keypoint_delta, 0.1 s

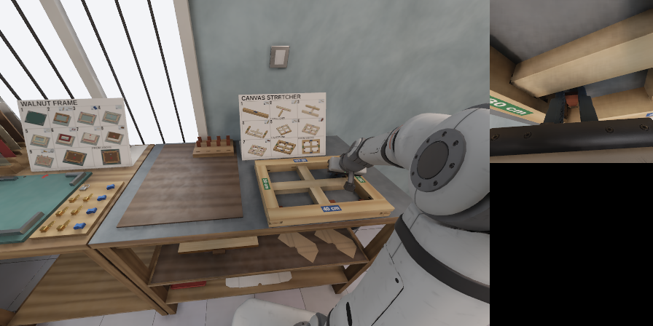R 377 440 516, 14 83 55, -97 1 24, 19. Base. Camera 461, 0 60 80, 100 0 0

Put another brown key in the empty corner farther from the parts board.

R502502507496500501504500499
